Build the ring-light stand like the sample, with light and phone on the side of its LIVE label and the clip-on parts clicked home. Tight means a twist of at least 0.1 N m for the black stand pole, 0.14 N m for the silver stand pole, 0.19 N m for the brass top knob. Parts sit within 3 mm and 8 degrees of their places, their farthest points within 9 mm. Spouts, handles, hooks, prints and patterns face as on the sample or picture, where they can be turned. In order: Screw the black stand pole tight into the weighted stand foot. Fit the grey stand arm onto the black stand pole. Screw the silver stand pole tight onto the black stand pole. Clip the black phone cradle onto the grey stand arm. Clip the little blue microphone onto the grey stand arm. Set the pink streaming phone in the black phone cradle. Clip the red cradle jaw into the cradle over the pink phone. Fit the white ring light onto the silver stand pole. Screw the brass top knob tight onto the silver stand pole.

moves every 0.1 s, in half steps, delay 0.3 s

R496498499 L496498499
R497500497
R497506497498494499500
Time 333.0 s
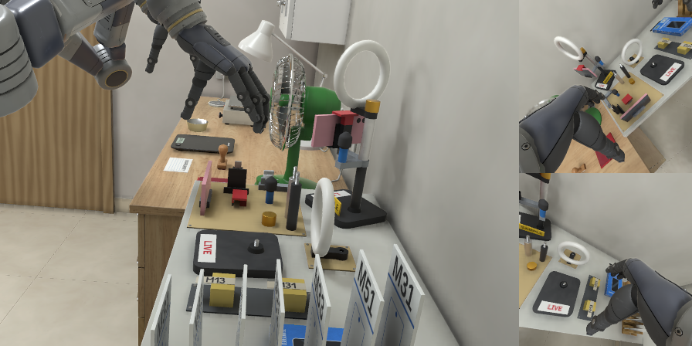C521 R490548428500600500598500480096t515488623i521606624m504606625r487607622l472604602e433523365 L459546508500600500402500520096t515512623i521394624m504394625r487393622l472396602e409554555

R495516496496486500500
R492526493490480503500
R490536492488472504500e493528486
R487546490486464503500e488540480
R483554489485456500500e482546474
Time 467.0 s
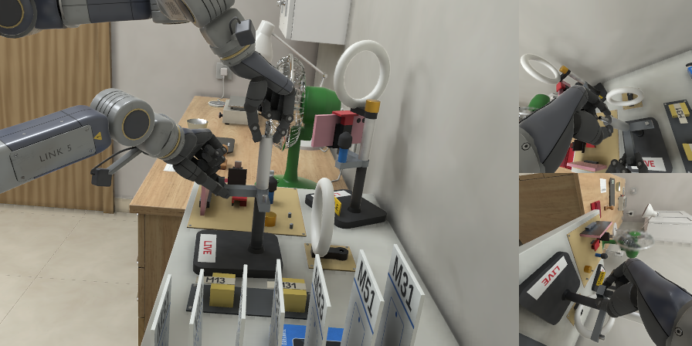C521 R491582439576565508490500600007t516531625i517561626m506545562r490543556l478541551e410563351 L508557440500600500408500461005t510467624i520438626m507456569r490458562l479459556e457509504

Lt505481496
Lt496499500i504501500
Lt496503500i504497500
L499500502t498504500i502495500
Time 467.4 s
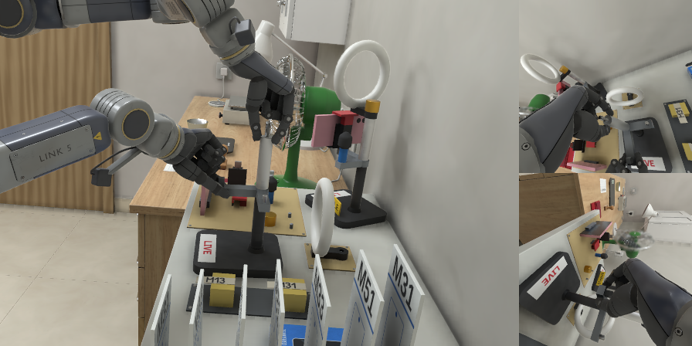C521 R491582439576565508490500600007t516531625i517561626m506545562r490543556l478541551e410563351 L508557440500600500408500461000t504463624i527443625m507456569r490458562l479459556e457509504

Lt503506500i497493500
Lt510507500i490493500
Lt514506500i486494500
Lt512502500i489498500
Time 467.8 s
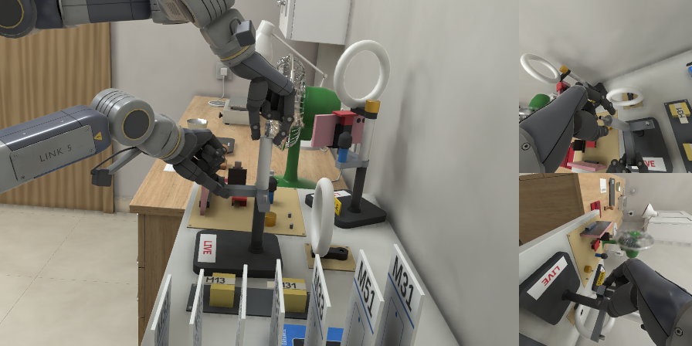C521 R491582439576565508490500600007t516531625i517561626m506545562r490543556l478541551e410563351 L509557440500600500408500461005t502467624i529438625m507456569r490458562l479459556e457509504

Lt507495499i496506499
Lt503487497i501514497
Lt501482496i502518496
Lt497484496i502517496
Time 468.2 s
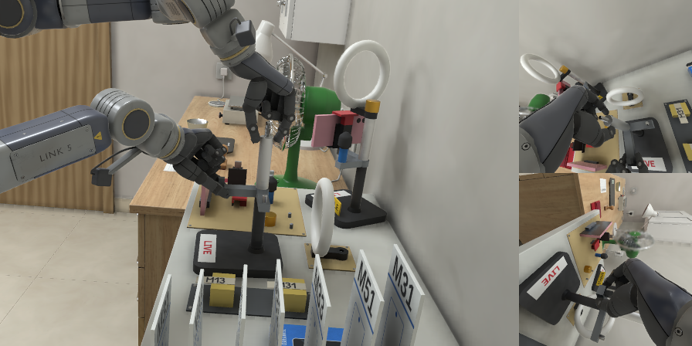C521 R491582439576565508490500600007t516531625i517561626m506545562r490543556l478541551e410563351 L508557440500600500408500461011t516471624i515434625m507456569r490458562l479459556e457509504

Li503517495
Lt497484495i504517494
Lt498483495i504517494
Lt499482495i504517494
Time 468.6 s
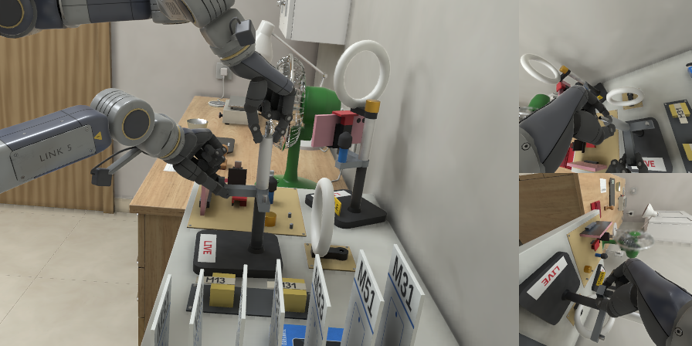C521 R491582439576565508490500600007t516531625i517561626m506545562r490543556l478541551e410563351 L509557440500600500408500461007t515469625i515437626m507456569r490458562l479459556e457509504

Lt501481495i503517494
Lt501480496i501518494
hold
Lt505481496i498517494
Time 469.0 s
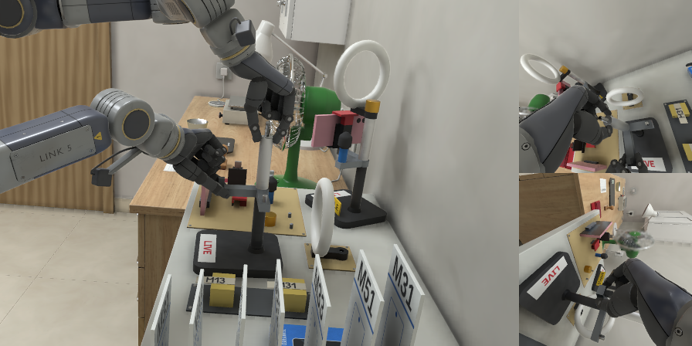C521 R491582439576565508490500600007t516531625i517561626m506545562r490543556l478541551e410563351 L508557440500600500408500461004t508467624i523439626m507456569r490458562l479459556e457509504

Lt498499500i503501500
Lt497502500i505498500
Lt497503500i503496500
Lt501505500i500495500
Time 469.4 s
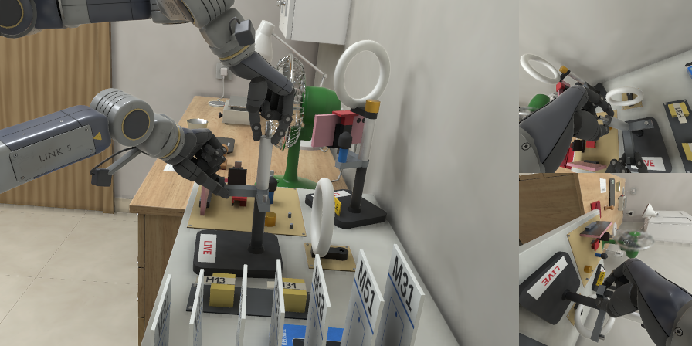C521 R491582439576565508490500600007t516531625i517561626m506545562r490543556l478541551e410563351 L508557440500600500408500461000t503463624i528443625m507456569r490458562l479459556e457509504

Lt508507500i493493500
Lt513507500i487493500
Lt513505500i487496500
Lt508498499i492502499
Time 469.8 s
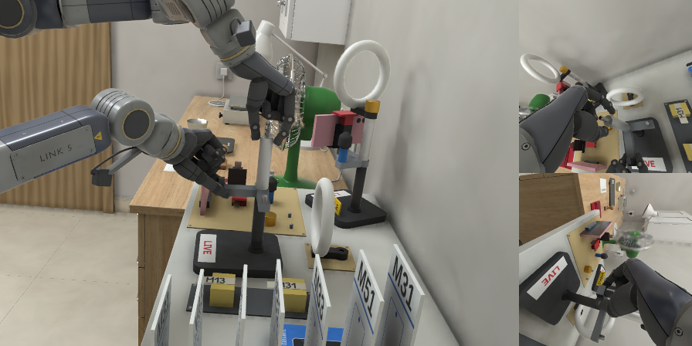C521 R491582439576565508490500600007t516531625i517561626m506545562r490543556l478541551e410563351 L509557440500600500408500461007t504469624i527437625m507456569r490458562l479459556e457509504

Lt504489498i499511498
Lt501482496i502518496
Lt498484496i503517495
Lt497485496i503517495
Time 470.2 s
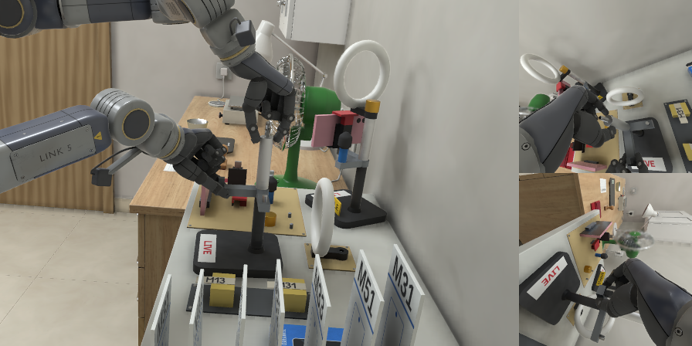C521 R491582439576565508490500600007t516531625i517561626m506545562r490543556l478541551e410563351 L508557440500600500408500461009t517470624i515436625m507456569r490458562l479459556e457509504

Lt497484496
Lt498483495i503517494
Lt499482495i503517494
Lt500481495i503517494
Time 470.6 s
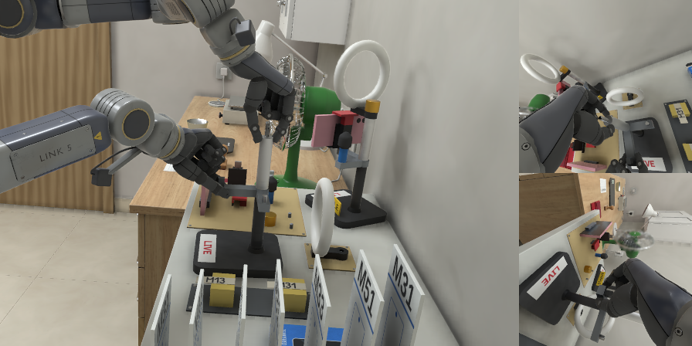C521 R491582439576565508490500600007t516531625i517561626m506545562r490543556l478541551e410563351 L509557440500600500408500461007t513469624i517438625m507456569r490458562l479459556e457509504

Lt501481496i503518494
Lt503480496
Lt504481496i500518494
Lt498498500i503502500
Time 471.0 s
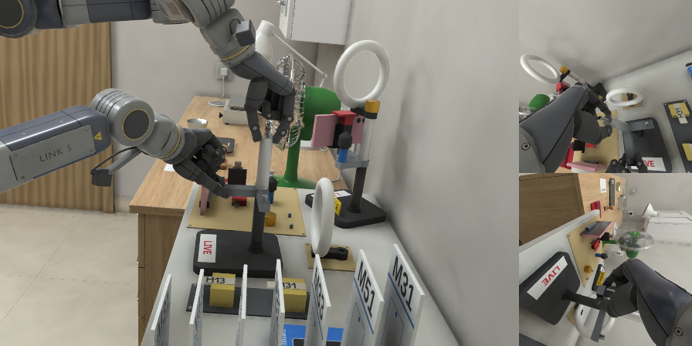C521 R491582439576565508490500600007t516531625i517561626m506545562r490543556l478541551e410563351 L508557440500600500408500461004t508467624i522439626m507456569r490458562l479459556e457509504

Lt497501500i504499500
Lt496502500i504497500
Lt498503500i501496500
Lt504506500i495494500
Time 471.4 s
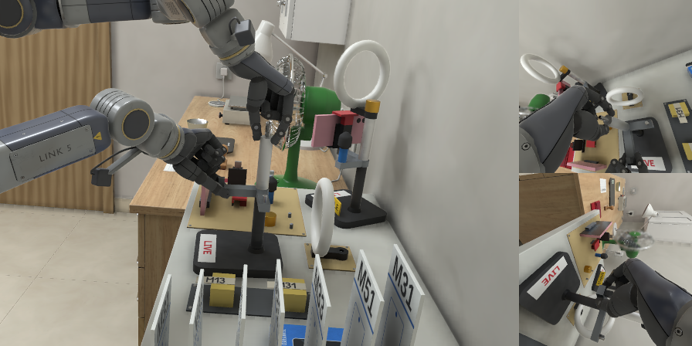C521 R491582439576565508490500600007t516531625i517561626m506545562r490543556l478541551e410563351 L508557440500600500408500461001t503465624i528442625m507456569r490458562l479459556e457509504

Lt512507500i489493500
Lt515506500i486495500
Lt511501500i490499500
Lt505493499i496508499
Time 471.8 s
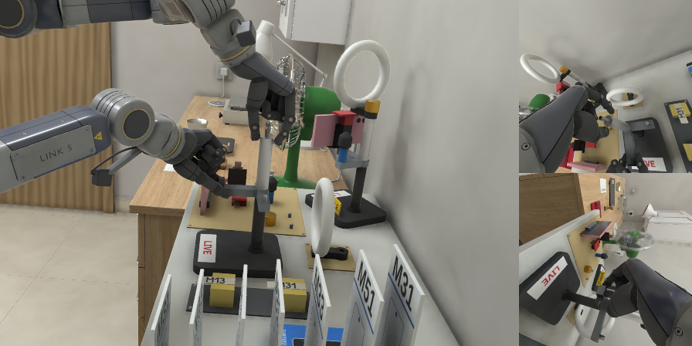C521 R491582439576565508490500600007t516531625i517561626m506545562r490543556l478541551e410563351 L509557440500600500408500461010t506470625i524435625m507456569r490458562l479459556e457509504

Lt502485497i501516497
Lt501482495i503518495
Lt497484496i503517495
Lt497484495
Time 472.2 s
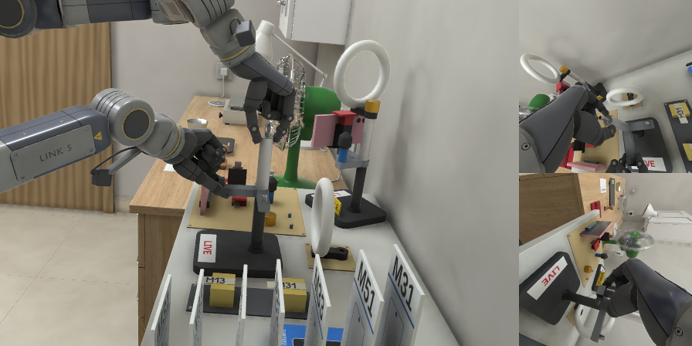C521 R491582439576565508490500600007t516531625i517561626m506545562r490543556l478541551e410563351 L508557440500600500408500461008t517469624i515437625m507456569r490458562l479459556e457509504

Lt497483495i504517494
L497500501
Lt499482495i503518494
Lt501481495i503517494
